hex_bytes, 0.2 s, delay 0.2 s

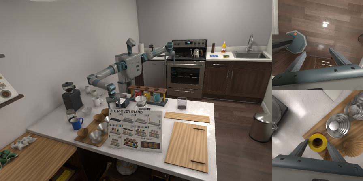R -287 846 1281, 0 100 0, -95 0 -32, 83. L 404 675 2091, 0 100 0, 100 0 -8, 104. Base. Camera 923, -4 45 89, 100 10 0

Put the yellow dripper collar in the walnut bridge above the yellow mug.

76D6846AD8008008006E28008008008008008002F3800800800
